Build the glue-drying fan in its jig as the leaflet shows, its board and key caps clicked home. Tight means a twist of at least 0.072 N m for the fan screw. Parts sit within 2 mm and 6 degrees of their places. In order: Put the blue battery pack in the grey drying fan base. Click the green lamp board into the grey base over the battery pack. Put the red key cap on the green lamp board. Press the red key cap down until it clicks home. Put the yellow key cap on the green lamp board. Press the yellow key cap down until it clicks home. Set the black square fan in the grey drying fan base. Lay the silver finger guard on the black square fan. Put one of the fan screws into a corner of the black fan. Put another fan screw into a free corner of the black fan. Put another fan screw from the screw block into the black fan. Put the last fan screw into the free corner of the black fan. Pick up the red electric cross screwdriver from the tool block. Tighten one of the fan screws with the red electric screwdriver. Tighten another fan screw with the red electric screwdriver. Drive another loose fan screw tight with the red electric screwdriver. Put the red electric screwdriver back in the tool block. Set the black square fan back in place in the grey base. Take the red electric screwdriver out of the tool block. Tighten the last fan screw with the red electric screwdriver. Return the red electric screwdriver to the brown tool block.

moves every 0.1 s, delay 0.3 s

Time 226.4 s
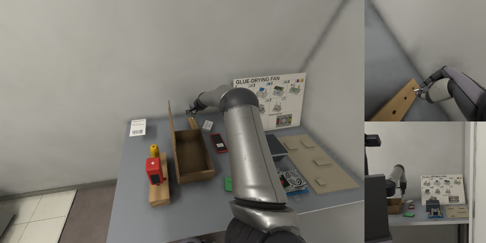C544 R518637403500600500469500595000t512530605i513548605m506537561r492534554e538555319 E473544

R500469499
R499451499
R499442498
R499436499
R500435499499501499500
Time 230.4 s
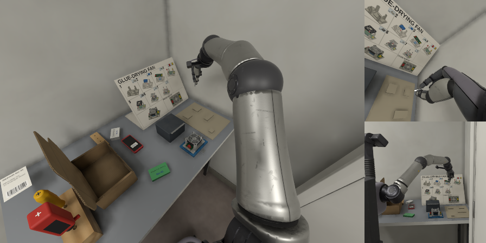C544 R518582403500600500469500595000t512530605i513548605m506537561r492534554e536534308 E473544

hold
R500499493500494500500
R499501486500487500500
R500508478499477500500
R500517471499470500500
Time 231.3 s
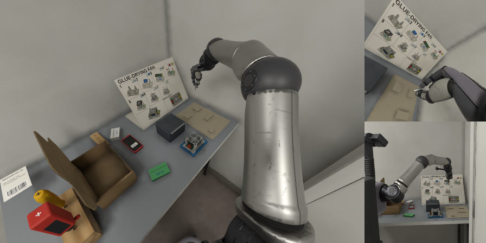C544 R519586396501600499445501583000t512530605i513548605m506537561r492534554e547532305 E473544

R499527465498464499500
R499528465498463499500
R499528465499463499500
R499528466499464499500
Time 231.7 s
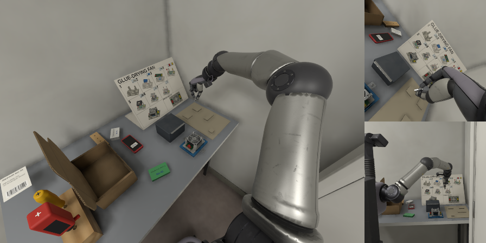C544 R518596385502600498416503553000t512530605i513548605m506537561r492534554e557536305 E473544

R499528466499464499500
R500528466499464499500
R500528466499464499500
R500528465499464499500
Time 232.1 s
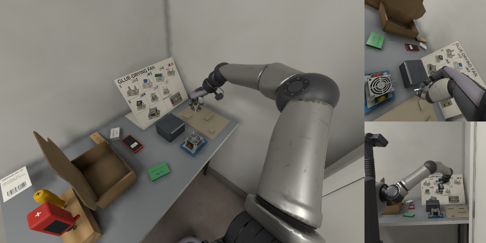C544 R518606373505600499401505513000t512530605i513548605m506537561r492534554e563541306 E473544

R499528466500464499500
R499527466500465499500
R499525469500468499500
R499523474500473499500
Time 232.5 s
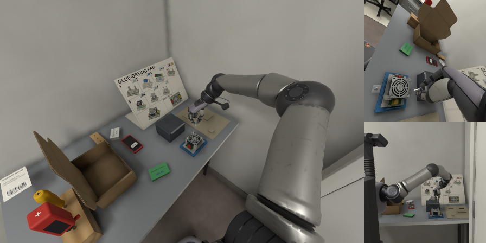C544 R519615362506600500404506471000t512530605i513548605m506537561r492534554e565545308 E473544

R499521482500481499500
R500520489499489499500
R500514494
hold
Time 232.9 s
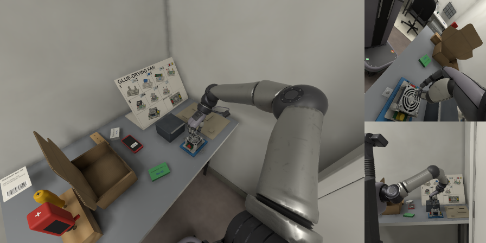C544 R519624352507600503421507439000t512530605i513548605m506537561r492534554e564548310 E473544

hold
hold
hold
hold
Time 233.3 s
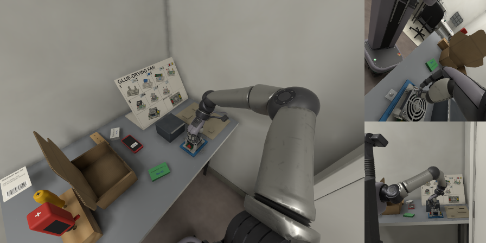C544 R519629350507600502425507434000t512530605i513548605m506537561r492534554e563549311 E473544

hold
hold
hold
hold
R499500499
R499501499
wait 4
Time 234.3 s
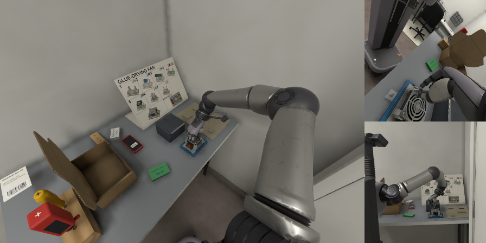C544 R519629350507600502425507434000t512530605i513548605m506537561r492534554e563549311 E473544

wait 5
R499500499
R499501499
hold
R499502499
hold
R499502499
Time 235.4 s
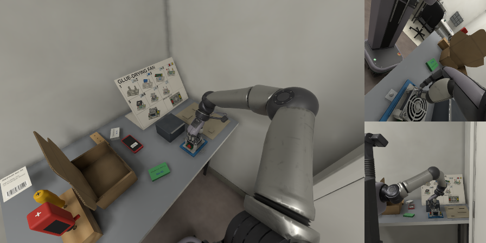C544 R519630350507600502425507434000t512530605i513548605m506537561r492534554e563550311 E473544

hold
hold
hold
hold
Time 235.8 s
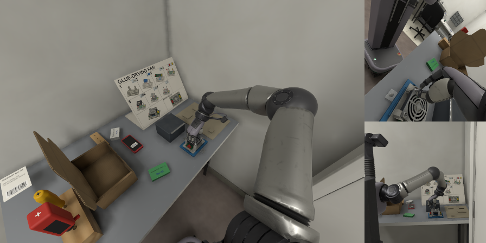C544 R518630350507600502425507434000t512530605i513548605m506537561r492534554e563550311 E473544

hold
hold
R499498499
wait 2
R499499499
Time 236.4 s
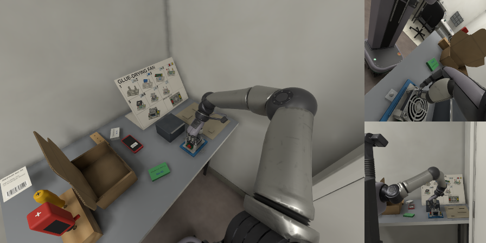C544 R518631350507600502425507434000t512530605i513548605m506537561r492534554e563550311 E473544

hold
hold
hold
hold
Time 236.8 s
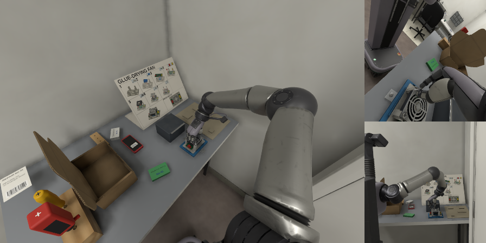C544 R518630350507600502425507434000t512530605i513548605m506537561r492534554e563550311 E473544

hold
hold
R499498499
hold
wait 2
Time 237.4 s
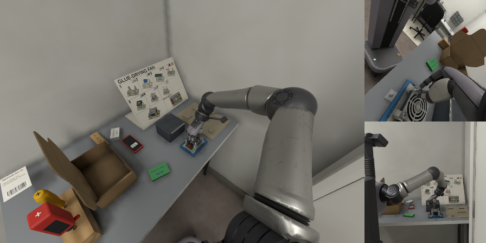C544 R518630350507600502425507434000t512530605i513548605m506537561r492534554e563550311 E473544

hold
hold
hold
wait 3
R500500499
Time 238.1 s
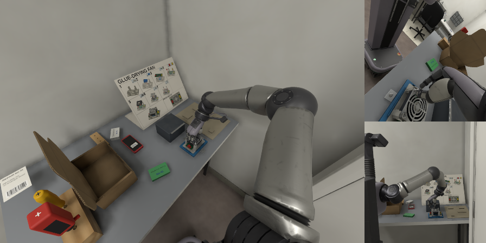C544 R518630350507600502425507434000t512530605i513548605m506537561r492534554e563550311 E473544

hold
R500501499
hold
R499501499
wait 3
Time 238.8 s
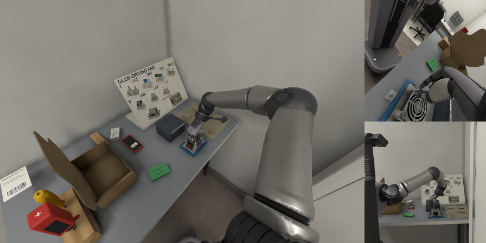C544 R518630350507600502425507434000t512530605i513548605m506537561r492534554e563550311 E473544

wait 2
R500500499
R500502499
R500504499
R499506499
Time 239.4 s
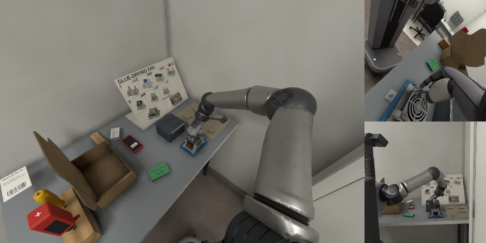C544 R518631350507600502425507434000t512530605i513548605m506537561r492534554e563550311 E473544

R499506500
R499506500
hold
R500503499
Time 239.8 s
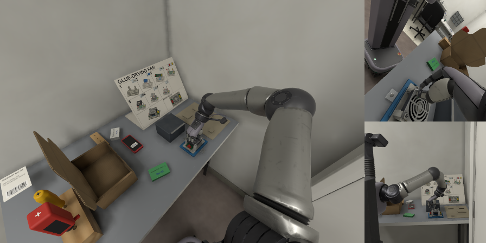C544 R518632350507600502425507434000t512530605i513548605m506537561r492534554e563551312 E473544

hold
hold
hold
Rt500501500i500499500
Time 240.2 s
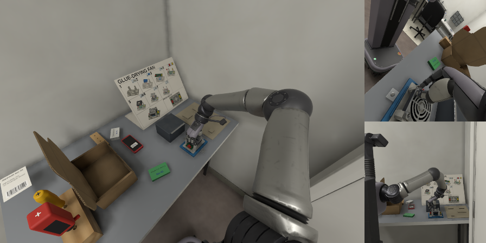C544 R518634350507600502425507434000t512530605i513548605m506537561r492534554e562552312 E473544

R499501499t500501500i500501500
Rt500499500i500502500
R499500499t500497500i499503500
R500498499t500496500i499505500
R500496499t500494500i499506500
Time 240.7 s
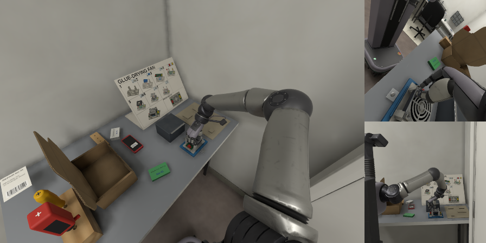C544 R518634350507600502425507434001t512529605i513548605m506537561r492534554e562552312 E473544

R500492499t500496500m500500501r500500501
R499488499t501498499i500502500
R499481499m500500501
R499476499t500501500m500500501
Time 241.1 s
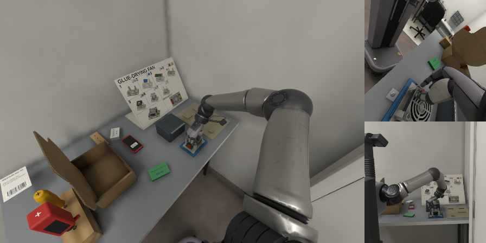C544 R518634350507600502425507434008t512524605i513554605m506537561r492534554e563551312 E473544

R499473499
R499475499
R500483499
R500491499
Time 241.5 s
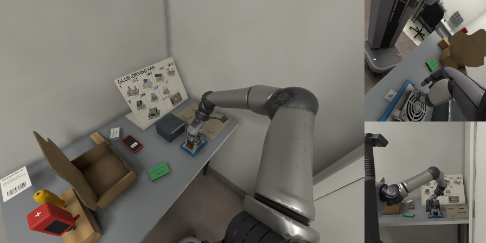C544 R518627350507600502425507434010t513524604i513555605m506537562r492534555e563548310 E473544

hold
hold
hold
E509502
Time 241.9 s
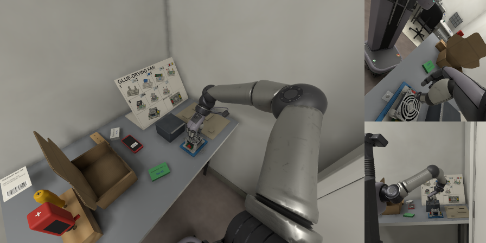C544 R518622350507600502425507434009t512524605i513555605m506537562r492534555e564546309 E473544

E532506
E564512
E589516
E598518
E585516
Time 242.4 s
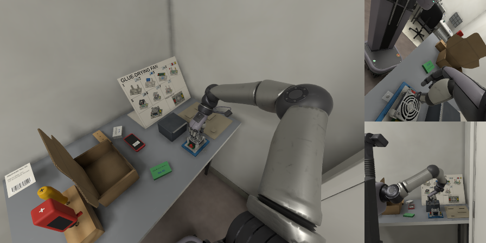C545 R527622349507600502421507440009t512524605i513555605m506537562r492534555e569546305 E477545

E555510
hold
hold
hold
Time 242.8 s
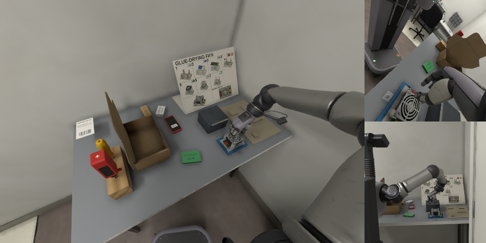C549 R570620332507600499404507474009t512524605i513555605m506537562r492534555e593545275 E499549

hold
hold
hold
hold
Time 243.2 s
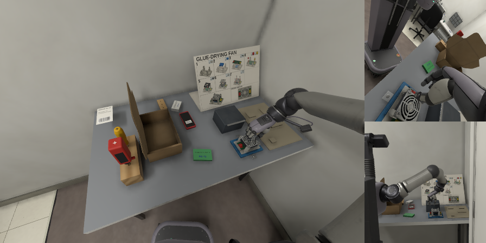C549 R576620328507600498402507480009t512524605i513555605m506537562r492534555e595545270 E502550

Rt500496501i500505502m499500504r500500501
Rt500486502i500514502m499501517r500498511
Rt500474500i502526500m498519535r499509533
Rt500471498i502525498m498546537r497539545
Rt500478497i505519497m499545524r498554533
Ri504510498m500531507r499541513
Rm500516500r500520500
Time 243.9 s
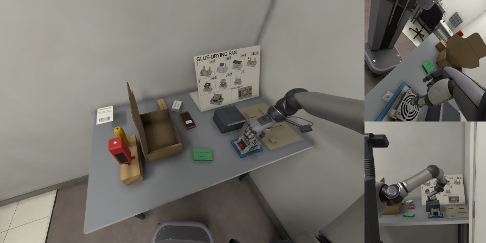C549 R576620328507600498402507480053t512501606i514579606m503554598r491543590e595545270 E502550

Rr500510498
hold
R497498499t500508501i500496501m500496499r500497499
R486493495501499500500t500509501i500488501m500488500r500489500
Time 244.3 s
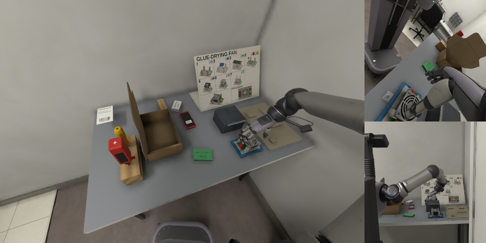C549 R576620328507600498402507480081t512490603i518589604m503588606r489586603e595545270 E502550

R472486491t500508501i500494501r500494500
R457481485500498500500t500506500i500496500m500495500r500495500
R446478481500498501500t500503500m500501500
R441476479t500502500m500501500
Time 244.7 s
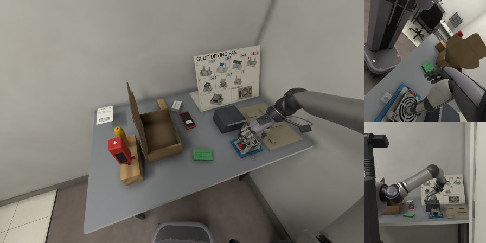C549 R572619327507600499402507479069t513498604i518580606m503579605r489580602e595543268 E502550

R439476479500498502500t500502500i500501500m500499500r500499500
R438476478t500503500i500501500
R438476478t500501500i500498500m500498500
R438476478500498501500t500499500
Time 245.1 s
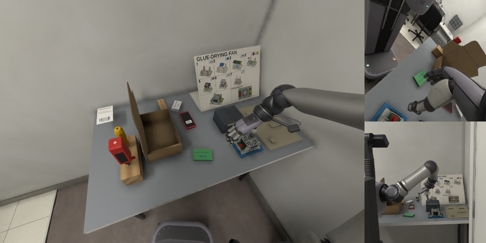C549 R554611321507600500403506477066t513501604i518580606m503579605r489578602e592535265 E502550

R438476478500498502500
R438476479500498502500i500499500
R438476479500498502500
R438476479
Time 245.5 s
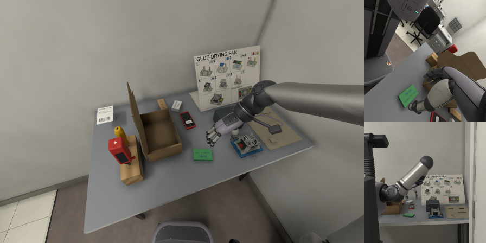C549 R533603313506600500403505475063t513502604i518578606m503577605r489578602e586528264 E502550

R438477478500498502500
R438477479e468482502
R438477480500498502500e465483503
R436479485
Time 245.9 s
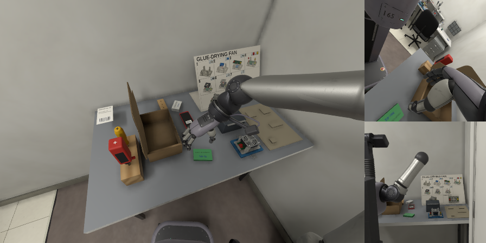C549 R512595306504600500404504473063t513502604i518577606m503577605r489578602e577522264 E502550

R434482492500498502500
R433487500500498502500
R433491507500498502500
R432493512500498502500
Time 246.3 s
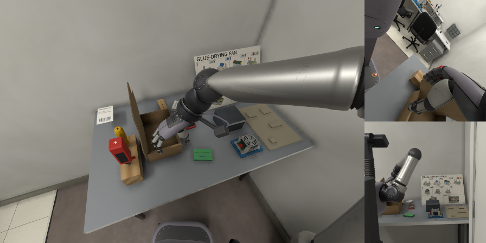C549 R491588301503600500404503471063t513502604i518577606m503577605r489578602e564517266 E502550

R433494514
R437495513500498502500
R445497512
R459502509
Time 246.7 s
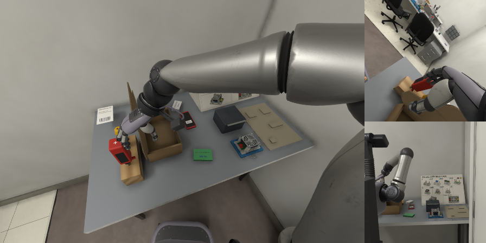C549 R469585304502600500405502469063t513502604i518577606m503577605r489578602e546518274 E502550

R473506506
R486506503
hold
R498501501
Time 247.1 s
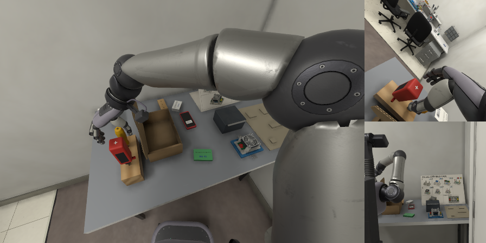C549 R453585307501600500405501468063t513502604i518577606m503577605r489578602e534522278 E502550

hold
hold
hold
hold
hold
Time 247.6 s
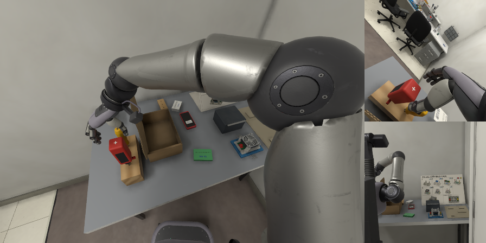C549 R451586307500600500405500468063t513502604i518577606m503577605r489578602e532523279 E502550

R501500500
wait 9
R501504492506499502500
R503510486510499504500
R503519485511499504500
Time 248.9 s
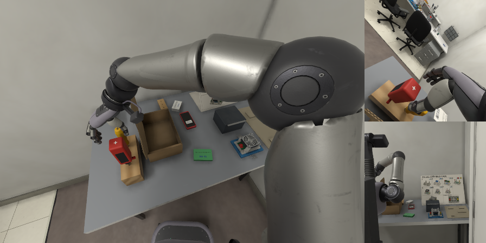C549 R452586308500600500405500468063t513502604i518577606m503577605r489578602e532523279 E502550

R503526488508499503500
R501531494e499504504
R500532498502499501500
R499528499
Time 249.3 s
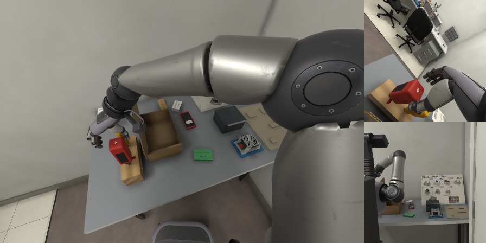C549 R452590304497599510406500467063t513502604i518577606m503577605r489578602e535521277 E502550

R500523499
R500514499
hold
hold
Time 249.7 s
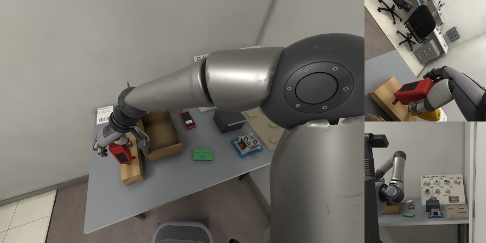C549 R452601303495599512406500466063t513502604i518577606m503577605r489578602e534523280 E502550

hold
hold
Rt500505500i500496500m500495500r500495500
hold
